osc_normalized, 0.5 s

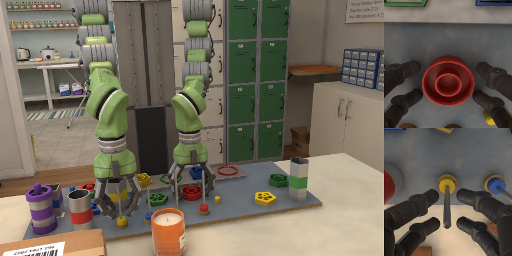R 677 -159 932, 0 0 -100, -4 100 0, 18, tips 18 -17 147, 18 17 147, -18 17 147, -18 -18 147. L 566 40 890, 0 0 -100, 1 100 0, 60, tips 18 38 147, 18 -38 146, -18 -38 146, -18 38 146. Base. Camera 1380 -141 1335, -93 21 -30, 23 97 -3

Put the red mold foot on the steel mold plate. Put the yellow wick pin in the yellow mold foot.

[-0.001, -0.001, 0.003, -0.001, 0.001, 0.014, 1.00, 0.000, 0.068, 0.000, 0.000, -0.058, 0.001, 0.000, -0.064, 0.000, 0.000, 0.064, 0.000, 0.000, 0.000, 0.000, 0.001, 0.003, 0.023, 0.32, 0.000, -0.059, 0.000, 0.000, 0.053, 0.000, 0.000, 0.053, 0.000, 0.000, -0.057, 0.000, 0.000, 0.000, 0.000]
